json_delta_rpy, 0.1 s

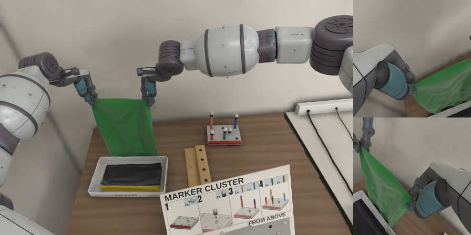R 809 197 335, -8 19 -98, 98 17 -5, 0, tips 22 51 151, 31 69 154, 6 67 153. L 865 409 357, -5 -19 -98, -96 27 0, 0, tips 19 -49 153, 29 -63 155, 6 -60 154. Base. Camera 28 240 931, 73 -14 -66, -24 -97 -6

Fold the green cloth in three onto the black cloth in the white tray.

{"right": {"position": {"x": -6.2, "y": 2.2, "z": -2.5}}, "left": {"position": {"x": -7.7, "y": 2.3, "z": -2.1}}}
